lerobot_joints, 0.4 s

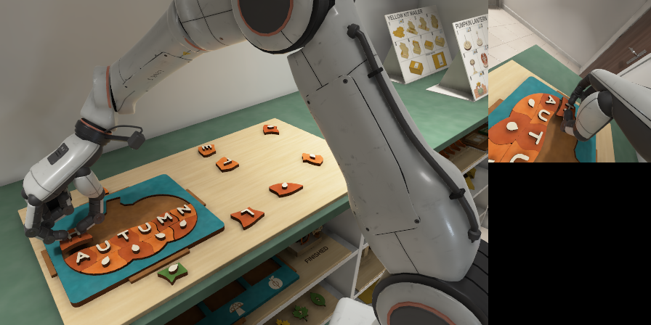R joints 10 29 91 27 70 -121, 668 38 849, 2 4 -100, 39 92 4, 5, tips 25 48 155, 26 84 156, 9 64 89, -14 61 80, -31 59 72. Torso joints 397. Base. Camera 110 336 1313, 43 -75 -50, -87 -49 -3
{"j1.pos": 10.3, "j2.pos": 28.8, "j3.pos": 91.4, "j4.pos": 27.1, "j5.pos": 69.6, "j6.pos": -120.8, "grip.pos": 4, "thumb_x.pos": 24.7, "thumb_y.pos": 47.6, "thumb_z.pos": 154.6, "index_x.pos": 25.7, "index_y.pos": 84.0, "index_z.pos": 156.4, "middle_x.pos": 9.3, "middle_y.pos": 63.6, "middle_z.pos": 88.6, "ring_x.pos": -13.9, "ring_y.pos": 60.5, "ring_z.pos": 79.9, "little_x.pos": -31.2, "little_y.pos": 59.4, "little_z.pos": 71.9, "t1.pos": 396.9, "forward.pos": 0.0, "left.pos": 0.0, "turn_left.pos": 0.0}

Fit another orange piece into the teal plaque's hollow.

{"j1.pos": 10.2, "j2.pos": 29.2, "j3.pos": 91.4, "j4.pos": 27.0, "j5.pos": 69.1, "j6.pos": -119.8, "grip.pos": 0, "thumb_x.pos": 25.6, "thumb_y.pos": 54.0, "thumb_z.pos": 152.2, "index_x.pos": 26.6, "index_y.pos": 78.7, "index_z.pos": 153.9, "middle_x.pos": 9.3, "middle_y.pos": 63.6, "middle_z.pos": 88.5, "ring_x.pos": -14.1, "ring_y.pos": 60.0, "ring_z.pos": 80.3, "little_x.pos": -30.7, "little_y.pos": 59.5, "little_z.pos": 71.8, "t1.pos": 396.8, "forward.pos": -0.1, "left.pos": -0.1, "turn_left.pos": 0.0}
